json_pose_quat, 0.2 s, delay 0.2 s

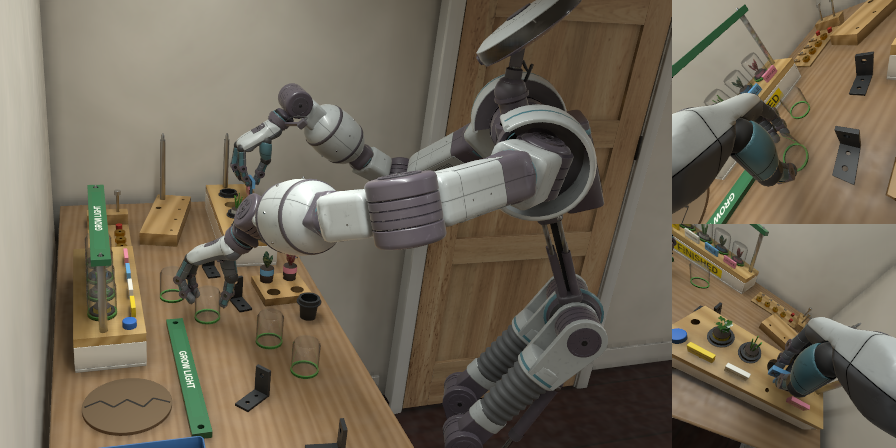R 753 -218 1018, 1 0 -100, 91 41 1, 4, tips 21 45 153, 34 69 155, 9 71 155. L 723 295 917, 1 0 -100, -99 10 -1, 50, tips 21 -23 153, 34 -94 154, 9 -94 154. Base. Camera 327 1684 1732, 8 -92 -39, -99 -13 9
{"right": {"position": [0.753, -0.218, 1.018], "rotation": [0.002, 0.544, 0.839, 0.003], "gripper": 0.004, "thumb": [0.021, 0.045, 0.153], "index": [0.034, 0.069, 0.155], "middle": [0.009, 0.071, 0.155]}, "left": {"position": [0.723, 0.295, 0.917], "rotation": [0.002, -0.669, 0.743, -0.003], "gripper": 0.050, "thumb": [0.021, -0.023, 0.153], "index": [0.034, -0.094, 0.154], "middle": [0.009, -0.094, 0.154]}, "base": [0.000, 0.000, 0.000]}

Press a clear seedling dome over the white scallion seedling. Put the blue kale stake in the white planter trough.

{"right": {"position": [0.745, -0.224, 1.000], "rotation": [0.000, 0.538, 0.843, 0.001], "gripper": 0.000, "thumb": [0.022, 0.056, 0.150], "index": [0.033, 0.063, 0.153], "middle": [0.009, 0.066, 0.152]}, "left": {"rotation": [0.002, -0.669, 0.743, -0.002], "gripper": 0.036, "thumb": [0.022, -0.032, 0.152], "index": [0.033, -0.089, 0.154], "middle": [0.009, -0.089, 0.154]}}
